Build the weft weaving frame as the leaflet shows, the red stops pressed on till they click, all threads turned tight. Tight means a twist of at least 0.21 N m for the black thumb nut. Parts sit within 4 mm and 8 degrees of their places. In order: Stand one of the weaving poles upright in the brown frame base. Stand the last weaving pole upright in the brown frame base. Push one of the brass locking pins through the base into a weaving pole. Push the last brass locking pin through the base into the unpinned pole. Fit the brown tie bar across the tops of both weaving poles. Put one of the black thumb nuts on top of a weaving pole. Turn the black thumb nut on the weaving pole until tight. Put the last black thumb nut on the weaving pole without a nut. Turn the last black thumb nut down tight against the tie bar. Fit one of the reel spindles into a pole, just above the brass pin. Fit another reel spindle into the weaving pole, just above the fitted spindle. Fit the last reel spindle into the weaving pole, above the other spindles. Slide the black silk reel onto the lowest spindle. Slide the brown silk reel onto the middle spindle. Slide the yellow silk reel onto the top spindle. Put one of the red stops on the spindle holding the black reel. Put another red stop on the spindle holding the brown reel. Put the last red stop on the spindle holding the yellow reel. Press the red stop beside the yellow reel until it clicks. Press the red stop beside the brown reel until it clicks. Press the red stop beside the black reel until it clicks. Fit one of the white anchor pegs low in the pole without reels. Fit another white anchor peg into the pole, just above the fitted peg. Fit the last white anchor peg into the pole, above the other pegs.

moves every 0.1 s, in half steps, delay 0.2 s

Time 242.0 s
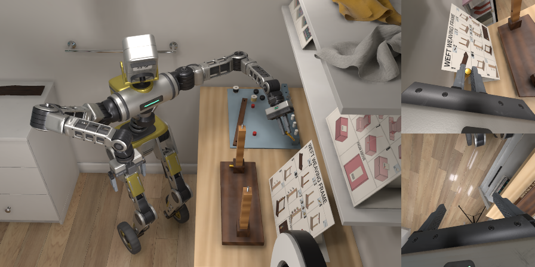C543 R434789493500600500578500562110e365725512 L589790555528557423428566523014e550766662

L433504397524516470500
L429514404526516470500
L423528416525514472500
L415540426523512474500
L410554436523510476500e486488396
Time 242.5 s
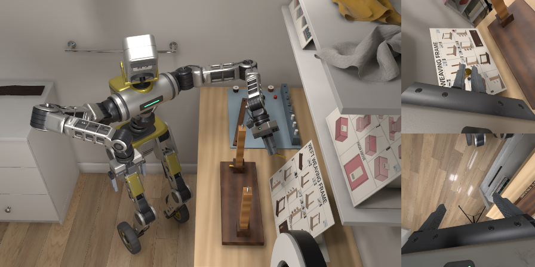C543 R434789493500600500578500562110e365726512 L570792526534566433455574550014e555761632

L405562441522510477500
L404562443522510477500
L406564443525508476500
L406564443525508476500
L406562443522510477500
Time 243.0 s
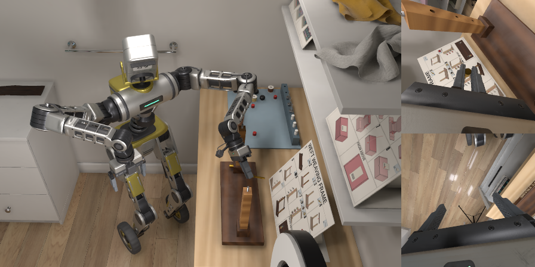C543 R434789493500600500578500562110e365726512 L545807508544571445478568569014e548761601

L410560446522510477500
L418558447520508479500
L437552454517506483500
L461542465512506488500
L486526477505504493500
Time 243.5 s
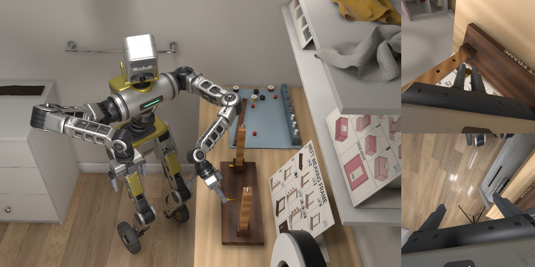C543 R434789493500600500578500562110e365726512 L522824493555571456497554584014e526768575

L502514488
L505506497500500500500
hold
L500500500
hold
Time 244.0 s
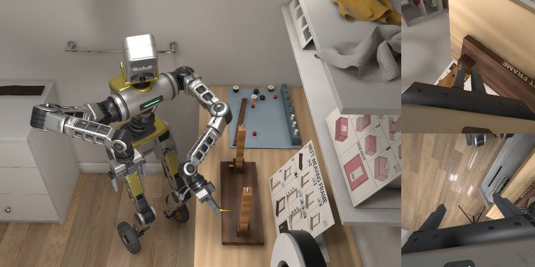C543 R434789493500600500578500562110e365726512 L519830488558570458501551586015e522770571

hold
L500500500
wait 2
L500504498
L499510494
L500520488502500500500
L501530484
L501538480
